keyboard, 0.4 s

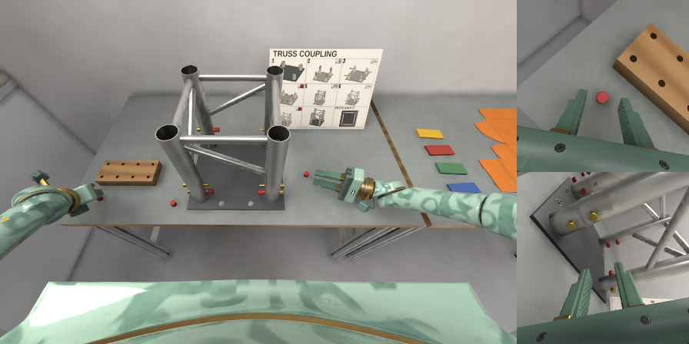R 189 540 329, -93 11 34, -5 -98 17, 31. L -546 588 286, -28 82 51, 87 -2 50, 42. Base. Head 0 57. Camera 635, 0 84 54, 100 0 0

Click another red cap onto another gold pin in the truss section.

L> a3 f25 w9
